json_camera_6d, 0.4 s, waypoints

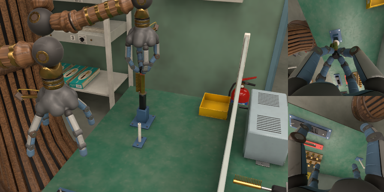R -257 124 936, 1 86 50, 70 -36 61, 195, tips 0 -110 179, 109 0 179, 0 109 179, -109 0 179. L -6 -118 1230, 1 86 50, 97 -12 19, 23, tips 0 20 180, 21 0 180, 0 -22 179, -22 0 179. Camera 1550, -1 -86 -50
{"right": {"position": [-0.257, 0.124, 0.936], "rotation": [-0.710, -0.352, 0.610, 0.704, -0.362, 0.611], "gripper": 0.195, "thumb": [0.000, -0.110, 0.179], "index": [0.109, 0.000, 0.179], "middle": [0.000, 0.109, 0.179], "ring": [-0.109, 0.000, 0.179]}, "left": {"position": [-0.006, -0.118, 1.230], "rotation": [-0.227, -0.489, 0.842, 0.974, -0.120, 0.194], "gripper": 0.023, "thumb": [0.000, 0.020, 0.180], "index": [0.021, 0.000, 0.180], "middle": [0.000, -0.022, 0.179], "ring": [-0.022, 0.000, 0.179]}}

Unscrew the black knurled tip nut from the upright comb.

{"right": {"position": [-0.257, 0.125, 0.935], "rotation": [-0.710, -0.351, 0.610, 0.704, -0.361, 0.612], "gripper": 0.195, "thumb": [0.000, -0.110, 0.179], "index": [0.109, 0.000, 0.179], "middle": [0.000, 0.109, 0.179], "ring": [-0.109, 0.000, 0.179]}, "left": {"position": [-0.005, -0.117, 1.231], "rotation": [-0.704, -0.353, 0.616, 0.710, -0.358, 0.607], "gripper": 0.005, "thumb": [0.000, 0.003, 0.168], "index": [-0.005, -0.001, 0.163], "middle": [-0.001, 0.002, 0.164], "ring": [0.003, 0.000, 0.164]}}
